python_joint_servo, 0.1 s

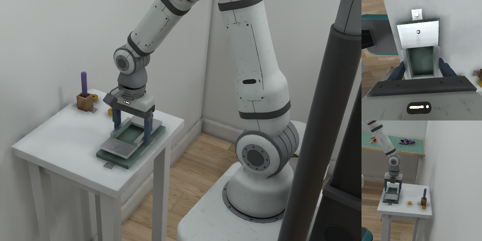R joints 0 15 131 0 34 84, 438 1 41, 0 0 -100, 99 10 0, 84. Torso joints 404. Base. Camera -211 815 803, 43 -70 -57, -83 -55 5
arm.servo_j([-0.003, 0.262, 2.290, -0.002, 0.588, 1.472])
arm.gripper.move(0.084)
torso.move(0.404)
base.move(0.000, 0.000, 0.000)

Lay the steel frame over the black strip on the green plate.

arm.servo_j([-0.003, 0.265, 2.291, -0.002, 0.584, 1.472])
arm.gripper.move(0.074)
